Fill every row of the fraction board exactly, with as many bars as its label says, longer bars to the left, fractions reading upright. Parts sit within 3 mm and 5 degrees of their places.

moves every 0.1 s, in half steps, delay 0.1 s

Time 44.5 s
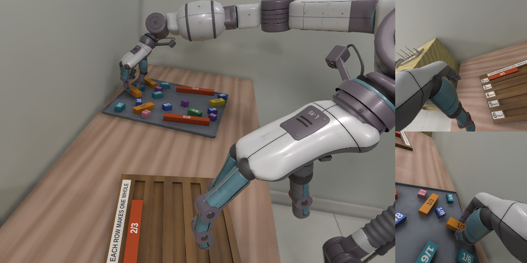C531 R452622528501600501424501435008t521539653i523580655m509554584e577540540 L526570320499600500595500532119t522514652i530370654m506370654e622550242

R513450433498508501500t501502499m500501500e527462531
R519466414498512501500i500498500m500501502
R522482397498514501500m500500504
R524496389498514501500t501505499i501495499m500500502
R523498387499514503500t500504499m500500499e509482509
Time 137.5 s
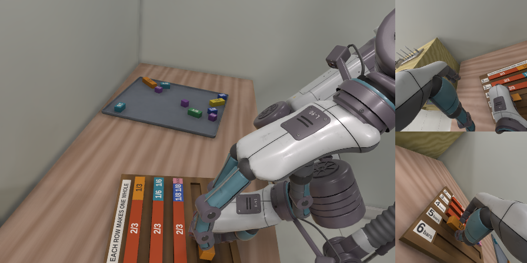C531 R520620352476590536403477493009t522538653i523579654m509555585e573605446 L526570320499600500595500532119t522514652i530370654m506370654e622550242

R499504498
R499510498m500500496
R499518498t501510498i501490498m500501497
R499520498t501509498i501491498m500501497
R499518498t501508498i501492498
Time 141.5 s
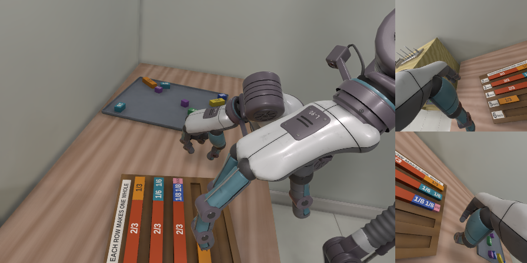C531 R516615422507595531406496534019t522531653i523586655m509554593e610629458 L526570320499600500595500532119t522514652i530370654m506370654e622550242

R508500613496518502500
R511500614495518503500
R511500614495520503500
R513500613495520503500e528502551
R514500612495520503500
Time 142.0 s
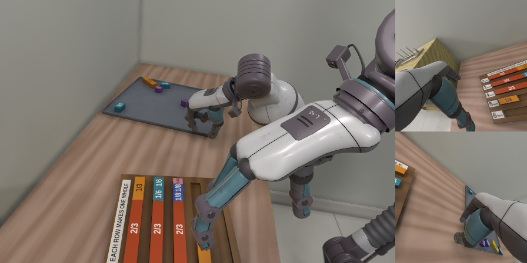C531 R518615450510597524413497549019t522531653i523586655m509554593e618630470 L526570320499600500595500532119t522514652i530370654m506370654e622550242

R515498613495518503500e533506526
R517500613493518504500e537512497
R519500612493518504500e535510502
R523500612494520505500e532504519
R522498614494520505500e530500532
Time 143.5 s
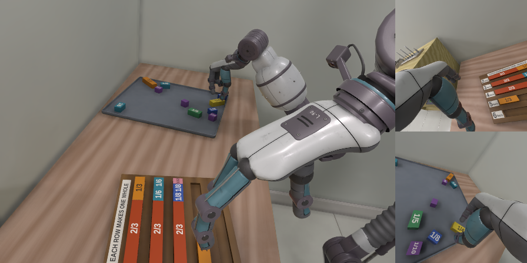C531 R535620529501600500444501583019t522531653i523586655m509554593e639632483 L526570320499600500595500532119t522514652i530370654m506370654e622550242

hold
hold
R499502498500500500500
hold
R500504500
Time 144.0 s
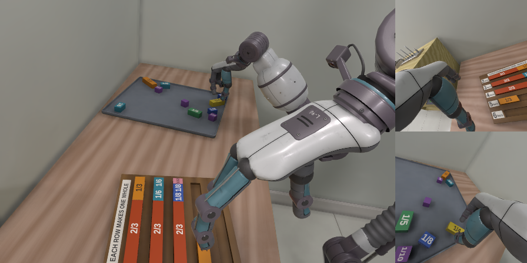C531 R536622531500600500445500584019t522531653i523586655m509554593e641633483 L526570320499600500595500532119t522514652i530370654m506370654e622550242

R500514500
R500522500
R500526500
R498520501t500503500i500496500
R498516501t499505500i500494500
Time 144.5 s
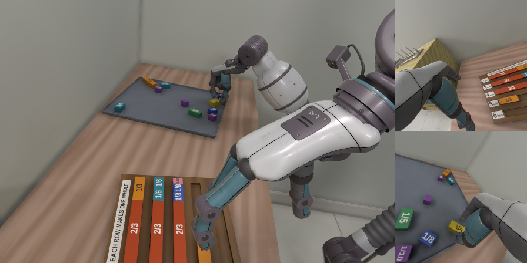C531 R536626531500600500445500584019t522531653i523586655m509554593e643633482 L526570320499600500595500532119t522514652i530370654m506370654e622551242

R500510500i500494500
R500506500t500504500
R500504500t501504499i501494499m500500499
Rt501510498i502489497m500499496
Rt501509498
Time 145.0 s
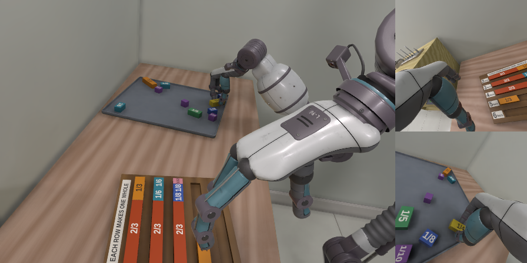C531 R535628531500600500445500584009t521537653i523578655m509554593e644633481 L526570320499600500595500532119t522514652i530370654m506370654e622550242

Rt501508498i501492498m500500496
Rt501506498i501494498m500500496
R500500500t500505499i500495499m500500496
R500490500m500500496
R500476500t501507499i501494499m500500496
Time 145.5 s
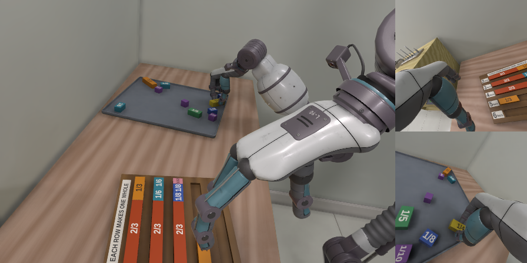C531 R535628531500600500445500584009t521537653i523578655m509554586e643633481 L526570320499600500595500532119t522514652i530370654m506370654e622551242

R495458489501498502500t501506499m500500496
R486446473500496500500t501504499i501496499
R475446450500490500500t500502499i500497499m500501499
R466456434500488500500i500498499m500501501
R461474414500484500500t501501500m500501503
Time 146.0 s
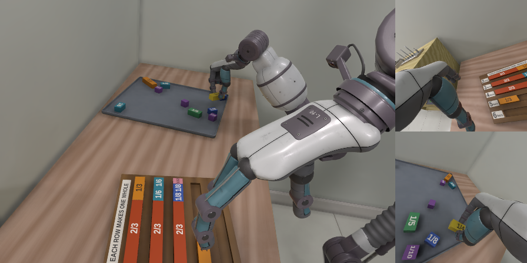C531 R532617525500600500441500581009t521536653i524578655m509554581e635632482 L526570320499600500595500532119t522514652i530370654m506370654e622550242

R457486403500482500500t501503500m500500504
R455496395500480500500t501507499i501493499m500500502e477500476
R457500394500480500500t501509498i501492498m500500498
R460500395500480500500t501507498m500500496
R464502395501478502500t500505499i500494499e485500488
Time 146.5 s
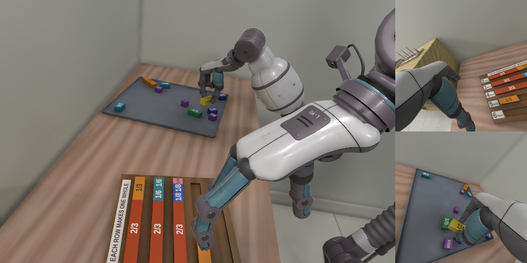C531 R522614500500600501429499571009t522537653i524578655m509555583e629632476 L526570320499600500595500532119t522514652i530370654m506370654e622550242

R466500394499478503500t500504499i500496499m500501498e488496506
R470500396499480503500t500503499m500500501e486496507
R471498396499480503500i500497499m500500502e482498487
R475500394499480503500t500502500i500498500m500499504e483502471
R479500392499480503500m500500504e483500480
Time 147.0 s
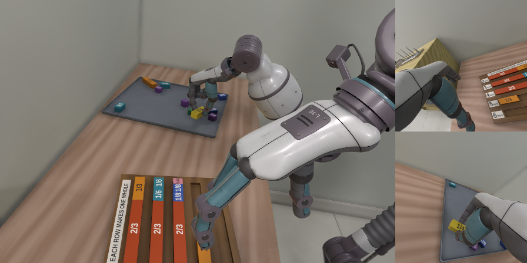C531 R514615474498600502418497557010t521536653i523578655m509555582e625632474 L526570320499600500595500532119t522514652i530370654m506370654e622550242

R481500393499480503500t500503499i500497499e481494503
R485500395502480504500t500503499e481492507
R488500396500480504500t500502499i500498499m500500502e483496489
R490502397499480503500
R491500395499478503500t501505499i501495499m500500501e481498480
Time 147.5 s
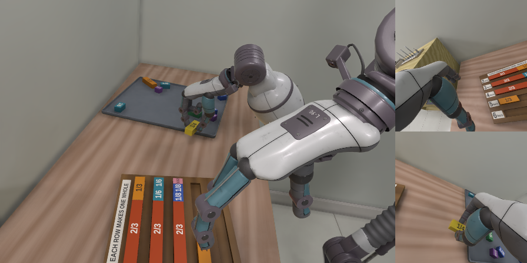C531 R510615447495600503410494543010t521536653i523578655m509555587e620631471 L526570320499600500595500532119t522514652i530370654m506370654e622550242

R495498393500478504500t501508499i501493499m500500497e475492504
R498500395500480504500t501509498i501492498m500500496e479492502
R502502398500480504500t501507499i501493498m500500496e483498480
R504500394498480505500t501505499i501495498m500500496e481496480
R508502393498480505500t501503499i501496499m500501498e473492500
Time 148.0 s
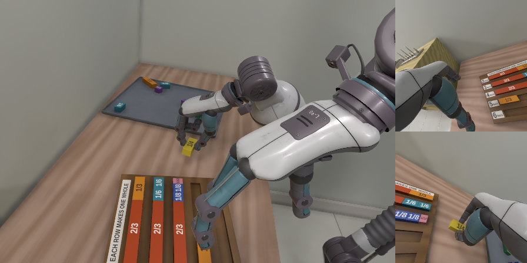C531 R509615421491600503404490526009t521537653i523578655m509555583e615629468 L526570320499600500595500532119t522514652i530370654m506370654e622550242

R509498394499480507500t500503500i500497500m500500501e473490496
R513500397501480506500m500500503e482496478
R516500395498480505500e472490489
R518498394498478505500t501502499i501497499m500500502e468486494
R520502398498480505500m500500503e475490486
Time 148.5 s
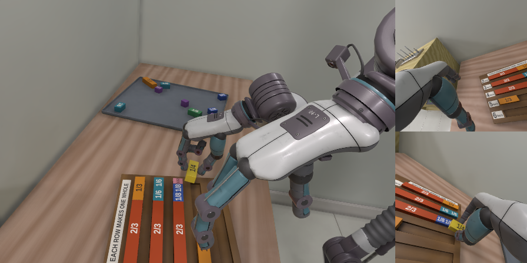C531 R512615394485599501402485509010t521536654i523578655m509555584e607627466 L526570320499600500595500532119t522514652i530370654m506370654e622550242

R521508404498480505500i500498499e476490488
R521516413498484505500t500502500m500500503e475490499
R516520435498486505500i500499500m500500503e486494503
R514524452497490504500t500503500i500498500e502502495
R508514476t500502499
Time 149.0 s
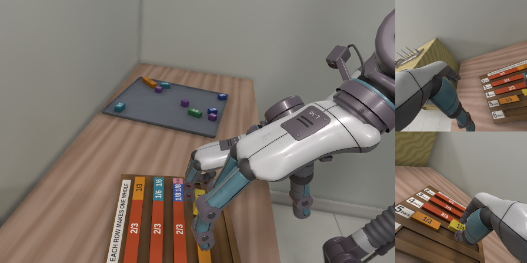C531 R517618373481598499402481495010t522536653i523579655m509555589e603625464 L526570320499600500595500532119t522514652i530370654m506370654e622551242

R503506489
Ri500498499
Rt500501500
Rm499500501
R500504500501498502500t500504499i500497499
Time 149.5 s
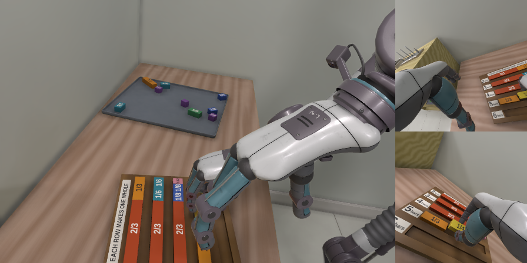C531 R518619371480598498402480494011t522535653i523578655m509555589e604625463 L526570320499600500595500532119t522514652i530370654m506370654e622550242

R502512499500496504500t500506499i500496499m500500498
R503520501499496507500m500500496
R501522502t501506499i501495499
R500518500t501504499m500500496
R499514498i501496499
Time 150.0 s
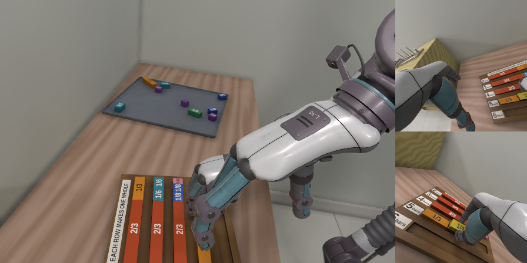C531 R518623371477597497403477492009t521537653i523578655m508555586e606626466 L526570320499600500595500532119t522514652i530370654m506370654e622550242

R501510497t500503499i500497499m500500499
R504506498t500502500i500498500m500500501
R504502498t500503500m500500502
R504502498501500497500t500504499i500496499
R502502499501500493500t500503499i500497499
